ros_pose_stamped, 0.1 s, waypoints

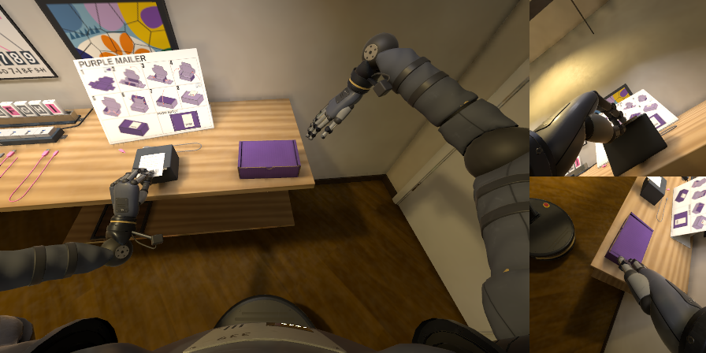R 613 -243 957, -3 -41 -91, 7 91 -41, 29, tips 55 104 74, 27 143 96, 5 153 102, -18 145 98, -40 123 85. L 504 361 877, 95 -3 -31, -31 1 -95, 0, tips 15 -39 125, 24 -54 126, 6 -54 126, -10 -40 66, -22 -39 60. Base. Head 0 52. Camera 125 0 1359, 62 0 -79, 0 -100 0
right_pose: {position: {x: 0.6131, y: -0.2434, z: 0.9569}, orientation: {x: -0.035, y: -0.977, z: 0.208, w: 0.008}}
right_gripper: {position: 0.0292}
right_thumb: {thumb_x: 0.0555, thumb_y: 0.1040, thumb_z: 0.0742}
right_index: {index_x: 0.0271, index_y: 0.1431, index_z: 0.0963}
right_middle: {middle_x: 0.0046, middle_y: 0.1532, middle_z: 0.1016}
right_ring: {ring_x: -0.0177, ring_y: 0.1446, ring_z: 0.0977}
right_little: {little_x: -0.0396, little_y: 0.1230, little_z: 0.0853}
left_pose: {position: {x: 0.5041, y: 0.3607, z: 0.8767}, orientation: {x: -0.562, y: 0.582, z: -0.424, w: 0.408}}
left_gripper: {position: 0.0000}
left_thumb: {thumb_x: 0.0151, thumb_y: -0.0394, thumb_z: 0.1249}
left_index: {index_x: 0.0240, index_y: -0.0540, index_z: 0.1262}
left_middle: {middle_x: 0.0064, middle_y: -0.0543, middle_z: 0.1258}
left_ring: {ring_x: -0.0098, ring_y: -0.0402, ring_z: 0.0660}
left_little: {little_x: -0.0216, little_y: -0.0391, little_z: 0.0597}
base: {forward: 0.0000, left: 0.0000, turn_left: 0.000}
head: {pan: 0.001, tilt: 0.908}

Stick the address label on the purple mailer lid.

right_pose: {position: {x: 0.6127, y: -0.2441, z: 0.9569}, orientation: {x: -0.035, y: -0.977, z: 0.208, w: 0.008}}
right_gripper: {position: 0.0290}
right_thumb: {thumb_x: 0.0555, thumb_y: 0.1039, thumb_z: 0.0742}
right_middle: {middle_x: 0.0048, middle_y: 0.1539, middle_z: 0.1014}
right_little: {little_x: -0.0395, little_y: 0.1225, little_z: 0.0847}
left_pose: {position: {x: 0.5044, y: 0.3606, z: 0.8767}, orientation: {x: -0.562, y: 0.582, z: -0.424, w: 0.408}}
left_thumb: {thumb_x: 0.0151, thumb_y: -0.0417, thumb_z: 0.1227}
left_index: {index_x: 0.0230, index_y: -0.0468, index_z: 0.1240}
left_middle: {middle_x: 0.0063, middle_y: -0.0482, middle_z: 0.1238}
left_ring: {ring_x: -0.0099, ring_y: -0.0407, ring_z: 0.0650}
left_little: {little_x: -0.0206, little_y: -0.0391, little_z: 0.0577}
base: {forward: -0.0002, left: 0.0000, turn_left: 0.001}
head: {pan: -0.001, tilt: 0.908}
